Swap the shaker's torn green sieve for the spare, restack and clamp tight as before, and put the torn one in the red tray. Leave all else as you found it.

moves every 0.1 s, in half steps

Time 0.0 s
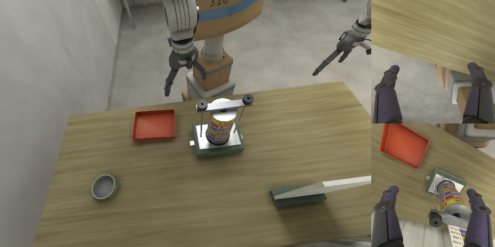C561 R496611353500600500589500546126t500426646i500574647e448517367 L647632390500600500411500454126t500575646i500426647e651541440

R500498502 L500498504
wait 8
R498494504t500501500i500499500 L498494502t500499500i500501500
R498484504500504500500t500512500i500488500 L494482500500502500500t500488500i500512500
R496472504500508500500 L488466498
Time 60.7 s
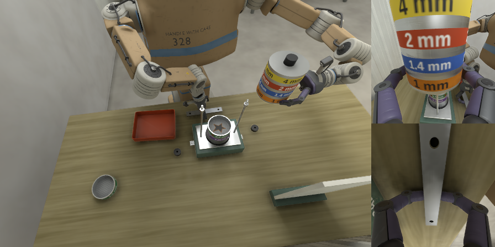C561 R517694378521598502489500599023t500479629i500518630e467597347 L568606340402500479479500598091t500556646i500448647e632604416

hold
L494496504
hold
L496494502
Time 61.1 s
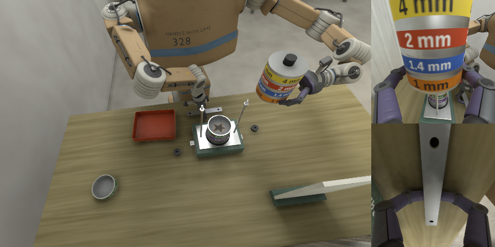C561 R517694378521598503489500599023t500479629i500518630e467597347 L567606340402500479479500598091t500556646i500448647e632604416

hold
hold
R498498500t500505498i500492498
Rt500502499i500497499
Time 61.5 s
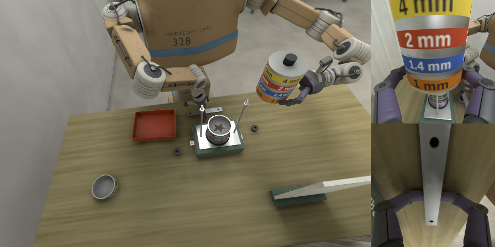C561 R517694378521598503489500599023t500479629i500518630e467597347 L567606340402500479479500598091t500556646i500448647e632604416

Rt500499500i500501500
R498496500t500497500i500503500
R498482502t500495501i500505500
R498466502t500487504i500519507
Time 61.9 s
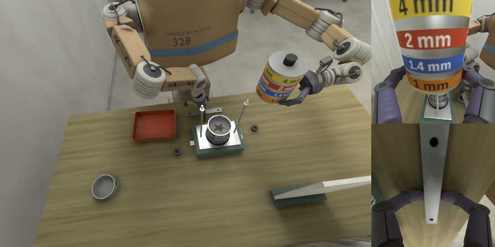C561 R517693377521598503489500599028t500476629i500521630e466596347 L567606340402500479479500598091t500556646i500448647e632604416

R498452502500502500500t500484512i500524516
R500444500500504502500t500472515i500534515e506454498
R502440500500510502500t500471512i500529510
R506438498500516502500t500476506i500522503
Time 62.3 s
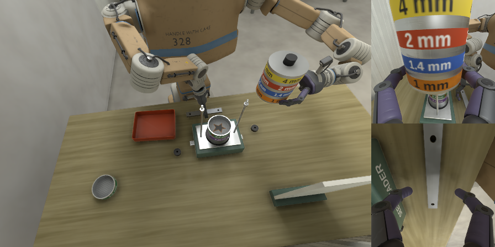C561 R517682377520598502493500600091t500447645i500555646e467587346 L567606340402500479479500598091t500556646i500448647e632604416

R508442496500520504500t500487501
R510442496502524506500t500493500
R510440496502528506500t500497499
R512440496500530504500
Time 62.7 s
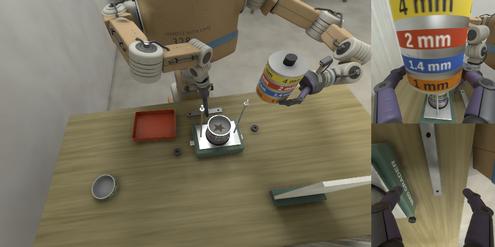C561 R520669376517599499511499599116t500433646i500566647e469578347 L567606340402500479479500598091t500556646i500448647e632604416

R512442494500530504500
R510444494500528506500e510458512
R510446492502524504500e508452516
R510450486500522504500e506448518
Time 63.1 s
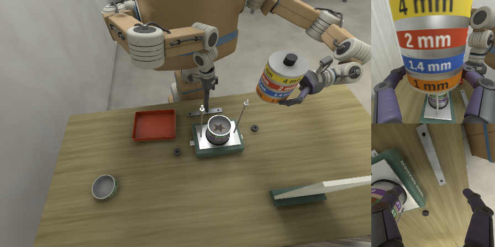C561 R522658374513599496530499595116t500433646i500566647e472568350 L567606340402500479479500598091t500556646i500448647e632604416

R510458478500520504500e502460514
R508464472500518502500e498474508
R508474466500514502500
R506480460500508502500 L496496502
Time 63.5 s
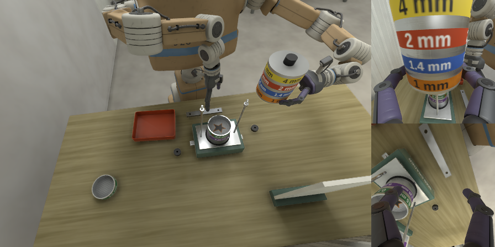C561 R525650368510599495544500590116t500433646i500566647e471561353 L567606340402500479479500598091t500556646i500448647e632604416

R503488452500504500500
R503494448500502500500
R505496446500502500500
R503496446
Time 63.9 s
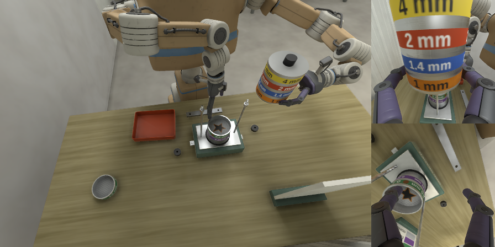C561 R527648356509599495547500588116t500433646i500566647e470561352 L567606340402500479479500598091t500556646i500448647e632604416

R503498442
R503498442
R503498444
R503498448
